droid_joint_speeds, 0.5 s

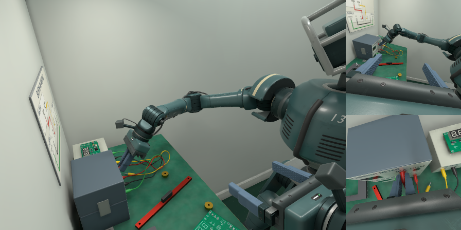R joints 68 50 -62 92 -125 70 35, 626 -284 125, 61 4 -79, 6 -100 0, 10. L joints 40 37 -13 117 -70 72 -29, 409 87 299, 6 -98 -21, -100 -7 3, 110. Torso joints 381. Base. Camera 681 299 586, -36 -83 -43, -91 40 -2

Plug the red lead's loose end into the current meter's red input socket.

[0.01, -0.01, 0.00, -0.02, 0.01, 0.00, -0.01, 0.79, 0.00, 0.00, 0.00, 0.00, 0.00, 0.00, 0.00, 0.00, 0.000, -0.001, 0.000, -0.001]
